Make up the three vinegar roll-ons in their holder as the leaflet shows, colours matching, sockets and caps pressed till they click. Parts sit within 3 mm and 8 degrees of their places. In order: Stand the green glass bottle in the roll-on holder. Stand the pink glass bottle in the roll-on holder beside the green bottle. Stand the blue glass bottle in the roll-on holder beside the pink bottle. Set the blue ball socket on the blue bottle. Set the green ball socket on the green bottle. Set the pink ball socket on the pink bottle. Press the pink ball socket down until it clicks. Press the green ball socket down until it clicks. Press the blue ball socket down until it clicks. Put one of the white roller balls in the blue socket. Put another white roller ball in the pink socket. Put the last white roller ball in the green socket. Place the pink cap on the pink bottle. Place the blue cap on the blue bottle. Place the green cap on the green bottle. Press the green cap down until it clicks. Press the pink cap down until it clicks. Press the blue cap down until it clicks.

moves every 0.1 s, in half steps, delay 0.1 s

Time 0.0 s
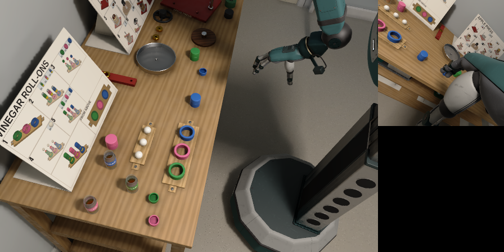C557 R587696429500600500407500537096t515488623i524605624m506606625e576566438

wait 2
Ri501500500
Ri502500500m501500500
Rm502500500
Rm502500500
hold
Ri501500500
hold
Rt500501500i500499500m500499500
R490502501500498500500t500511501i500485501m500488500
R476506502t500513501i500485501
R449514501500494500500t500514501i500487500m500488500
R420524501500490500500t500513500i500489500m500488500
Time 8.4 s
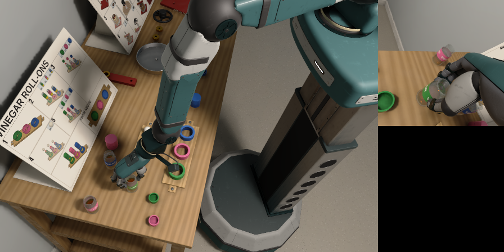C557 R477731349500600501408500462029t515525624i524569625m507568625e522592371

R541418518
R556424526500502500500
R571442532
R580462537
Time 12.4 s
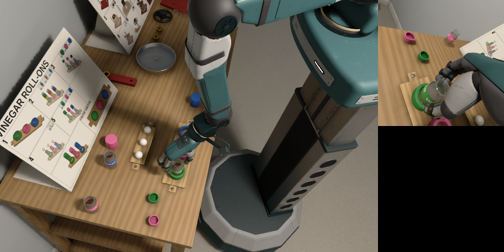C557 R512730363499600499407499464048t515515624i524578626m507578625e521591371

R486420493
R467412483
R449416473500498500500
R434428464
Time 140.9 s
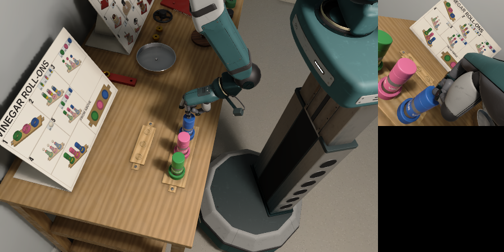C557 R520714399483599499401483501000t522544580i518547624m507544575e515589403

R498502501500500497500
R497502503502498493500
R497502503502498490500i500501500
R500500503
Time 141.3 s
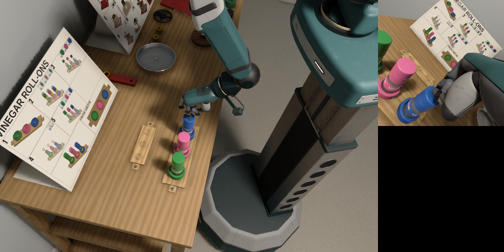C557 R520714399485599500401485500000t522544580i517546624m507544575e515588403

R498494504500502497500i499502501
R498478507
R500456518500506500500
R499432540500514500500i500501500
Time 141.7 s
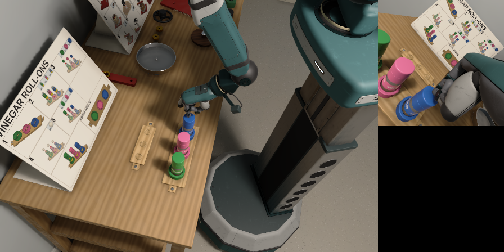C557 R519713400488599500401488501000t522544580i517547624m507544575e515585404

R497422559500520500500
R495428572500524500500
R495440572500524500500
R496454564500522500500
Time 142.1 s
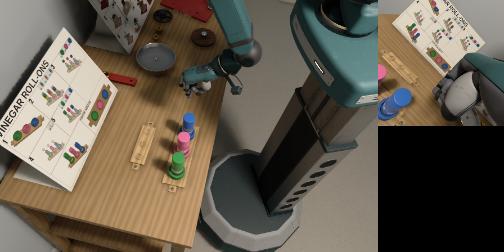C557 R519698410488599502402488513000t522544580i517548624m507544575e518569414

R497464549500516500500
R498476533500510500500
R498486517
hold
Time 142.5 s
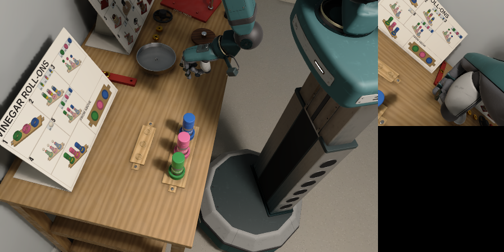C557 R518690420488599503404488525000t522544580i517548624m507544575e523559423

R500498503
R501500502500500500500
hold
Rt499501501
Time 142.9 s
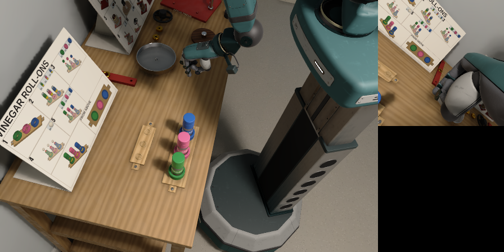C557 R518690421488599503404488526000t522544580i517548624m507544575e524558424

Rt499499515i499513503m499500509
Rt497484537i500529505m498511532
Rt495455541i504546501m499540546
Rt496450527i507543497m500553539
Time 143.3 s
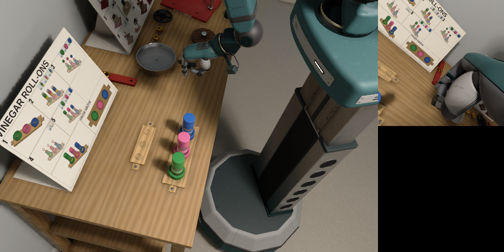C557 R518690421488599503404488526006t519537607i517569629m505548598e524558424

Rt497460507m502548518
Rt499481498i504515496m502528503
Rt499492498m501513499
hold
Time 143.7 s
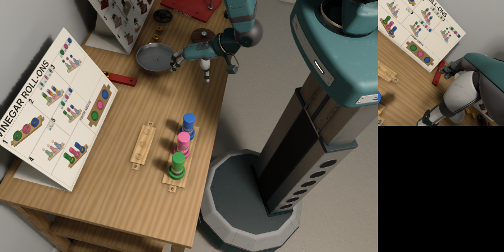C557 R518690421488599503404488526096t515490624i523604625m507603626e524558424

hold
hold
hold
hold
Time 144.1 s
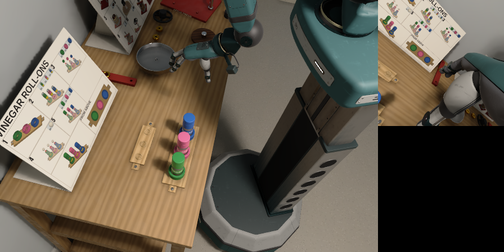C557 R518690421488599503404488526096t515488623i524603625m507606626e524558424

hold
hold
hold
hold
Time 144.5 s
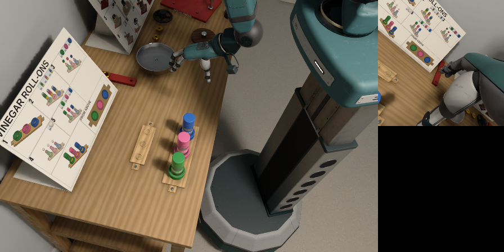C557 R518690421488599503404488526096t515488623i524603625m507606626e524558424

done
